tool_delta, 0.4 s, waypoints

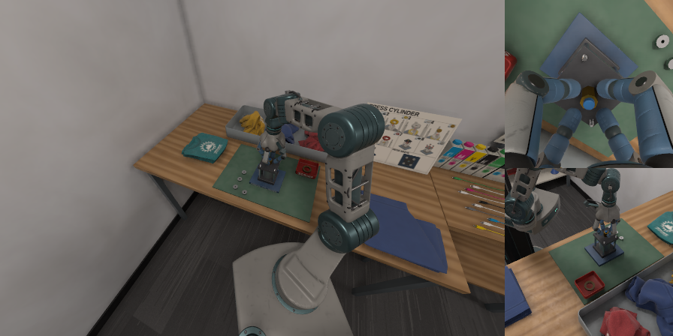R 83 570 541, 0 100 0, -89 0 46, 33, tips 0 -26 157, 26 0 157, 0 26 158, -27 0 158. Base. Camera 734, 0 76 65, 100 0 0

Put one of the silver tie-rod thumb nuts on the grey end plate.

R510546460500500520500t500500500i499500500m500500500r500500500 B500500500
